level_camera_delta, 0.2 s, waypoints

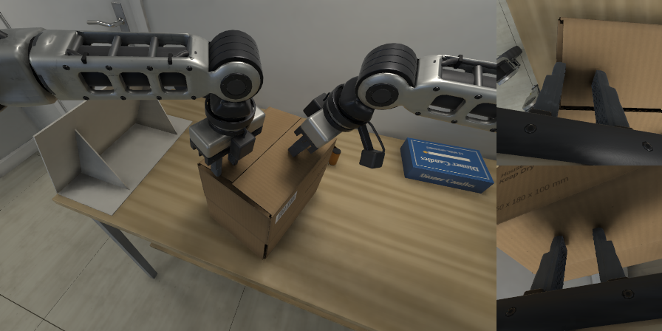R 107 338 351, -31 89 34, -74 0 -67, 30. L -44 338 303, -14 98 16, 74 -1 67, 30. Base. Head 0 49. Camera 563, 0 75 66, 100 0 0

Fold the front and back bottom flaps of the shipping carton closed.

R508455491500500499500 L495455505500500500499 B500500500
